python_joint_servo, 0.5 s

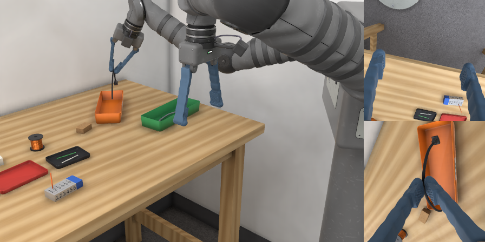R joints 66 8 6 54 141 113 26, 795 -373 167, 46 -7 -89, -86 -29 -42, 2. L joints 126 39 -110 121 -93 95 -161, 405 135 239, 0 0 -100, 46 89 0, 124. Camera 270 1010 601, 18 -90 -40, -98 -20 0
right.servo_j([1.156, 0.144, 0.107, 0.937, 2.465, 1.976, 0.448])
right.gripper.move(0.002)
left.servo_j([2.194, 0.674, -1.918, 2.114, -1.627, 1.665, -2.804])
left.gripper.move(0.124)

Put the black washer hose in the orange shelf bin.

right.servo_j([1.056, 0.106, 0.195, 0.904, 2.498, 1.781, 0.505])
right.gripper.move(0.000)
